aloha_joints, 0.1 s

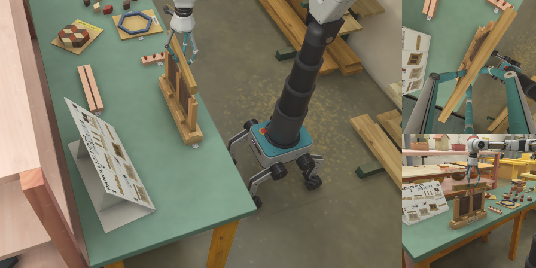R joints 89 25 -91 97 88 -88 -104, 596 -21 312, 2 2 -100, -100 7 -2, 36, tips 0 -14 201, 25 16 199, -26 15 199. Torso joints 527. Base. Camera 1004 1028 1374, -26 -53 -80, -93 37 6
[1.553, 0.429, -1.584, 1.692, 1.533, -1.528, -1.811, 0.21, 0.000, -0.014, 0.201, 0.025, 0.016, 0.199, -0.026, 0.015, 0.199, 0.527, 0.000, 0.000, 0.000]

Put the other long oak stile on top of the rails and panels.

[1.537, 0.422, -1.604, 1.686, 1.505, -1.522, -1.860, 0.12, 0.000, 0.006, 0.194, 0.021, 0.002, 0.197, -0.023, 0.002, 0.196, 0.527, 0.000, 0.000, 0.000]
